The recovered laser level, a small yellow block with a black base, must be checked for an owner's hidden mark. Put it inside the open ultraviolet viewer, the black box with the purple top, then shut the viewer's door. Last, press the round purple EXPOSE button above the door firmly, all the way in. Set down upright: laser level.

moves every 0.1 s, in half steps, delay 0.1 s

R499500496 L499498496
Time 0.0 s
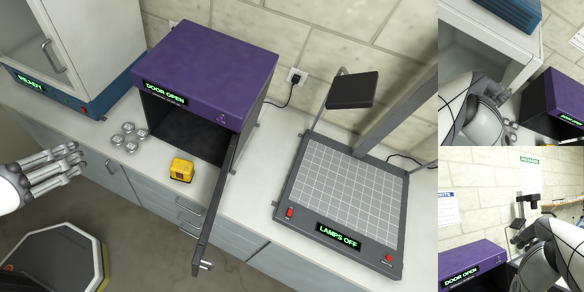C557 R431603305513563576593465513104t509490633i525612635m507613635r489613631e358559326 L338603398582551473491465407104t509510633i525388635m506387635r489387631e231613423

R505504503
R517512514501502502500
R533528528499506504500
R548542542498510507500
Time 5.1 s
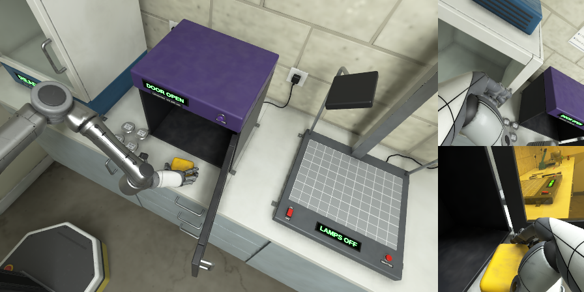C557 R480736371519567571597500474104t509489633i525613635m507613635r489613631e389651375 L338603398582551473491465407104t509510633i525388635m506387635r489387631e231612423

R499500498m500498500r500498500
Rm500495500r500495500
Rm500495500r500495500
Rm500495500r500495500
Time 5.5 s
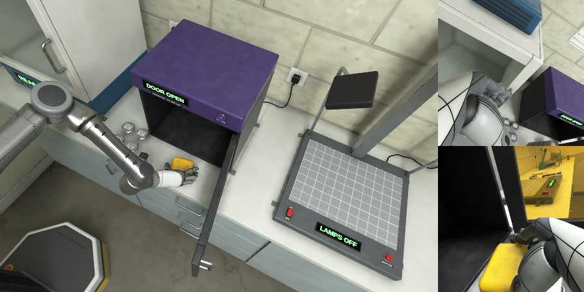C557 R480736371519568571597500474104t509489633i525613635m506609635r489609631e388651375 L338603398582551473491465407104t509510633i525388635m506387635r489387631e231612423

Rm500495500r500495500
Rm500495500r500495500
Rm500495500r500495500
Rt500504501i499498500m500499500r500499500
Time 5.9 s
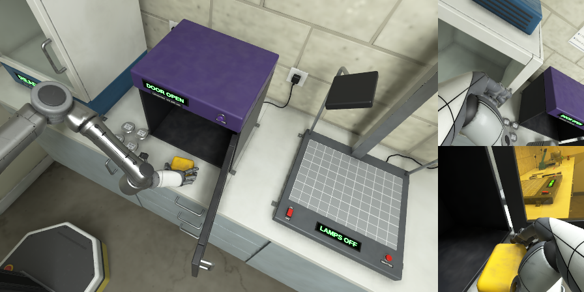C557 R480736371519568571597500474104t509489633i525613635m506604635r489604631e388651375 L338603398582551473491465407104t509510633i525388635m506387635r489387631e231612423

Rt501520504i499490503m500497500r500498500
Rt501536504i499482504m500492500r500496501
R499496498t501544502i499477504m500487500r500492501
R501482498t500539501i498476504m500486500
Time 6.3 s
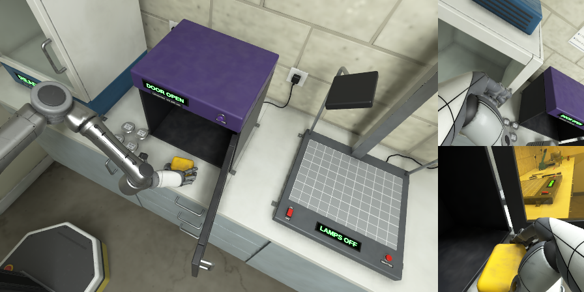C557 R480736371519568571597500474092t510499635i525610636m507603635r489604631e388652375 L338603398582551473491465407104t509510633i525388635m506387635r489387631e231612423

R502466499t499536500i498476504m500485499
R499454498t499535500
R497450497t498535500
R496466495t498534500e504476499
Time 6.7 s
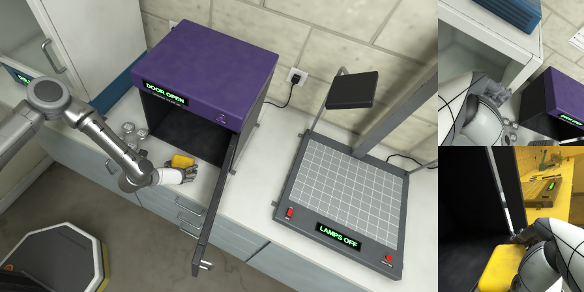C557 R481729371519568571597500474089t510501635i526609636m506603636r488604632e388647375 L339603398581551473491465407104t509510633i525388635m506387635r489387631e231612423

Rt498534500e505488496
R499496498t497534500
Rt497534500
R501492502t497534500
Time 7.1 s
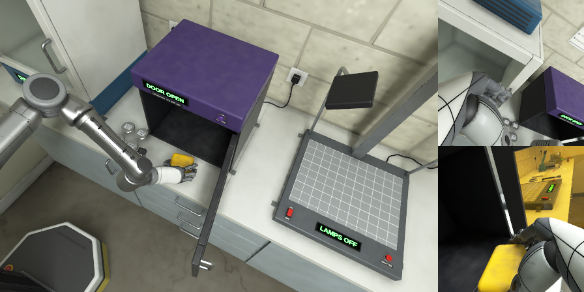C557 R481727371519568571597500474089t510501635i526609636m506603636r488604632e388644375 L339603398582551473491465407104t509510633i525388635m506387635r489387631e232613422

R501496512500496500500t496534500r501491501
R507494531500494500500t496534500
R517496558502490499500t496534500
R524498581502488499500t496534500r502492500e513502496 L498500499
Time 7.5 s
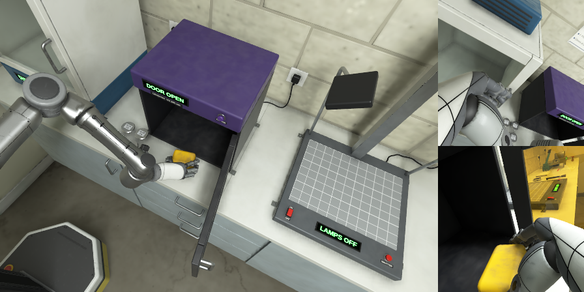C557 R482727376517568572597500477089t510501635i526609636m506603636r488604632e388644375 L339603398582551473491465407104t509510633i525388635m506387635r489387631e232613422

R530498593500484500500t495534500e517496493
R531496597500484500500t495534500e524500491
R531496599499484498500t495534500
R531494597501484498500t494534500r501491501e521532494
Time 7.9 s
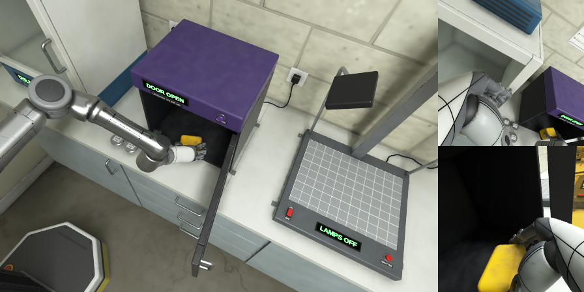C557 R489728397508568573599501489089t510501635i526609636m506603636r489604632e391644374 L339603399582551473491465407104t509510633i525388635m506387635r489387631e232613422

R528494590502484499500t494534500e522538491
R524498581500486500500t494534500e521544492
R517504559499492498500t494534499i497476503m501486499r501492500e515544494
R508514535501496498500t493534499e508548493
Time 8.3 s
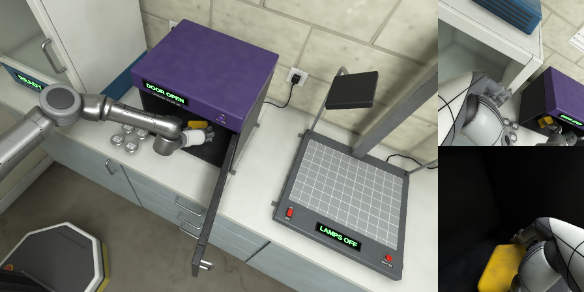C557 R495728417499568573600501500089t510501635i526609636m506603636r489604632e396650372 L339603398582551473491465407104t509510633i525388635m506387635r489387631e232613422

R503518516502498499500t493534499e503546495
R499520504t493534500i498480503m501486499r501491500e503538495
R497514497t492534500
R498504499t492534500
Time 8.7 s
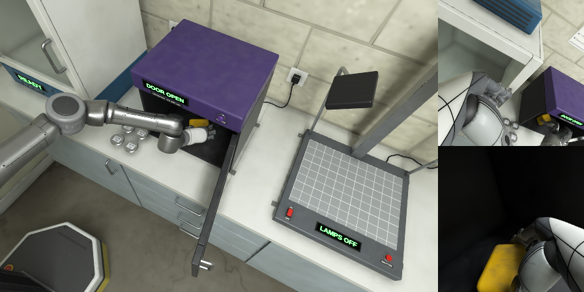C557 R496732420499567574600500502088t510500635i526607636m507602636r489603632e397659371 L338603398582551473491465407104t509510633i525388635m506387635r489387631e231613422

Rt492534499
Rt492534499
R499506498t493526501i498484503m500490500r501493501
Rt498508501i499495501m500497500r500498500
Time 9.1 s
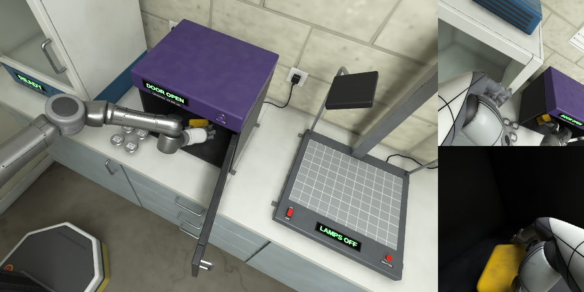C557 R496732421499567574600499502088t510500635i526607637m507601636r489602631e396660371 L338603398582551473491465407104t509510633i525388635m506387635r489387631e231613422

Rt500500501i499500500m500501500r500501500
Ri499500500m500501500
Rt500502501i499500500m500501500r500501500
R499504496i499499500m500501500r500501500
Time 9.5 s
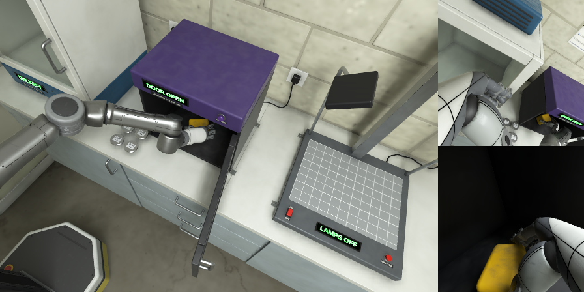C557 R496733421499567574600499502099t509492634i527611635m507604636r489605631e396660371 L338603398582551473491465407104t509510633i525388635m506387635r489387631e231613422

Rt501504501i499498501m500502500r500503500
Ri499497501m500503500r500504500
Rm500503500
Ri498496501m500502500r500501500
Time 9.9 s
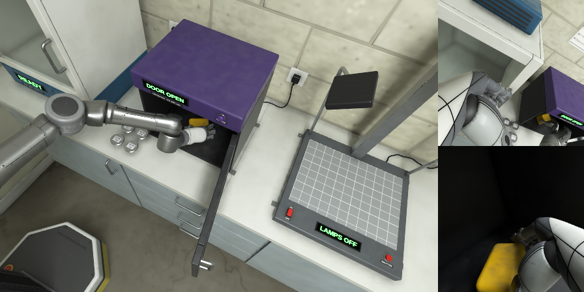C557 R496733421499567574600500502099t509494634i527611635m507607636r490609631e396660371 L338603398582551473491465407104t509510633i525388635m506387635r489387631e232613422

Rt500503501i498495501
Rt501504501i498496501m500499500
Ri498497501
Rt501505501
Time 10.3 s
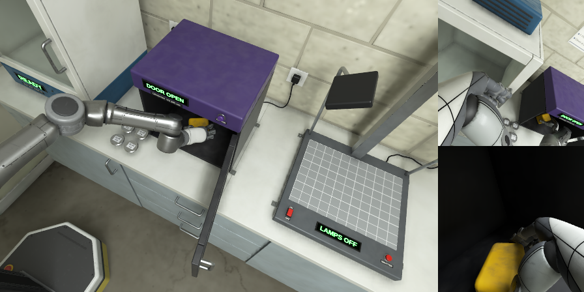C557 R496733421499567574600500502099t509493634i527610636m507608636r490609631e396660371 L338603398582551473491465407104t509510633i525388635m506387635r489387631e232613422

Rt501505501i498496501
Ri497495501
hold
Rt501505501
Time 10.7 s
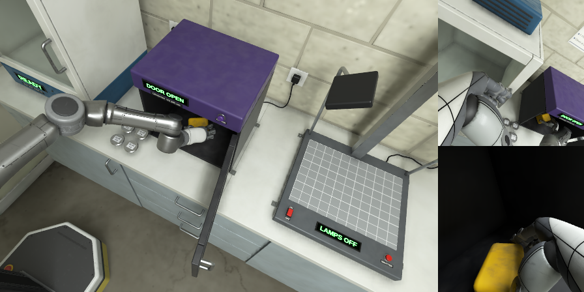C557 R496733421499567574600499502097t509494634i526608636m507607636r490609631e396660371 L338603398582551473491465407104t509510633i525388635m506387635r489387631e232613422

hold
hold
Rt501505501
hold
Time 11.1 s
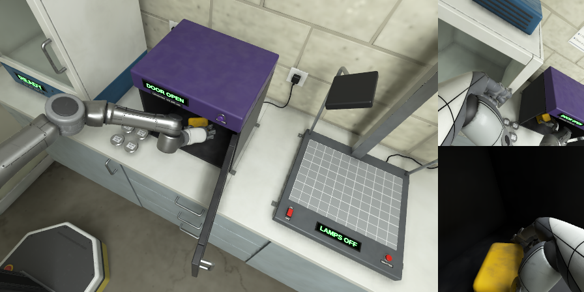C557 R496733421499567574600499502096t510495634i525608636m507607636r490609631e396660371 L338603398582551473491465407104t509510633i525388635m506387635r489387631e232613422

Rt501504501i499496501
Ri499495501
Ri499494501
Ri499493501
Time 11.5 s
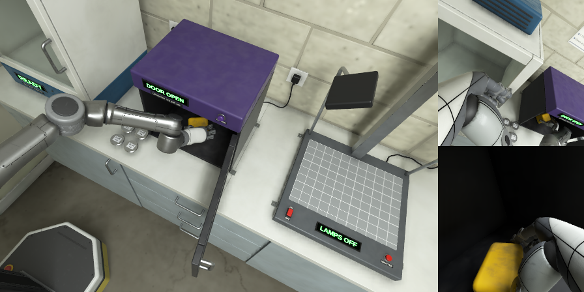C557 R496733421499567574600499502096t510495634i525607636m507607636r490609631e396660371 L338603398582551473491465407104t509510633i525388635m506387635r489387631e232613422

hold
Ri499493502
Ri498491502
Ri498491502
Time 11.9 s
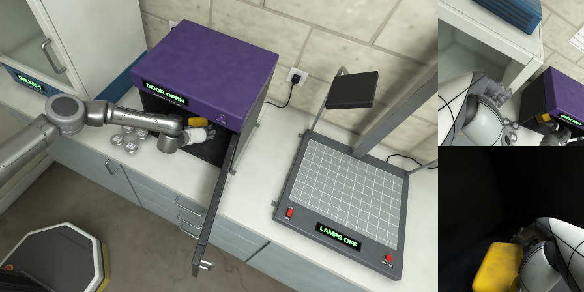C557 R496733421499567574600500502096t509494634i526605637m507607636r490609631e396660371 L338603398582551473491465407104t509510633i525388635m506387635r489387631e232613422

R501502496
Rt501506501
hold
hold
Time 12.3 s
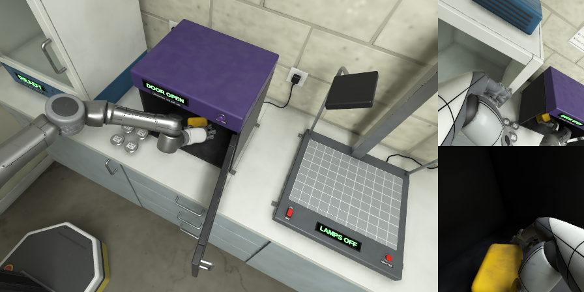C557 R496733421499567574600499502097t509492633i526603637m507607636r490609631e396660371 L338603398582551473491465407104t509510633i525388635m506387635r489387631e232613422

hold
hold
hold
hold
Ri498494501
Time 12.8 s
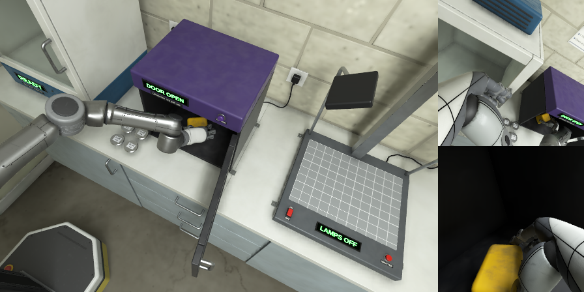C557 R496733421499567574600499502096t509492633i526602638m507607636r490609631e396660371 L338603398582551473491465407104t509510633i525388635m506387635r489387631e232613422

Ri498495501
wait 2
Ri497495501
hold
Ri497495501
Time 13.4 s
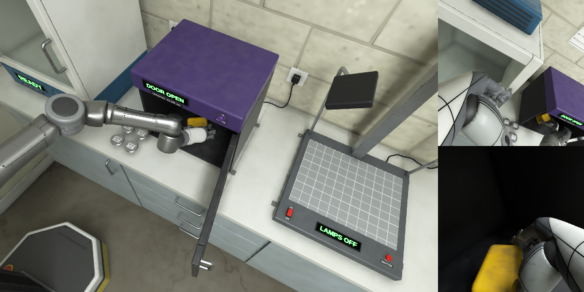C557 R496733421499567574600499502097t509492633i525603637m507607636r490609631e396660371 L338603398582551473491465407104t509510633i525388635m506387635r489387631e232613422

Ri498495501
Ri498495501
Ri498496501
Ri499497500
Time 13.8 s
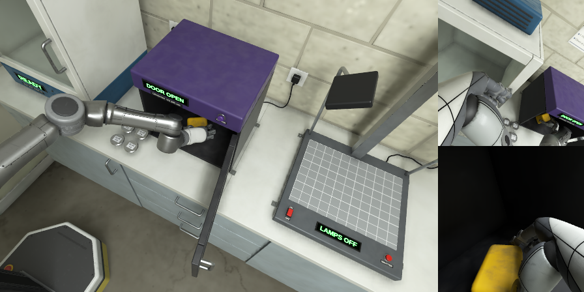C557 R496733421499567574600499502098t509492633i525605637m507607636r490609631e396660371 L338603398582551473491465407104t509510633i525388635m506387635r489387631e232613422

Ri499497500
R500502492i499497500
R500498479i498498500
R501490462i498499500
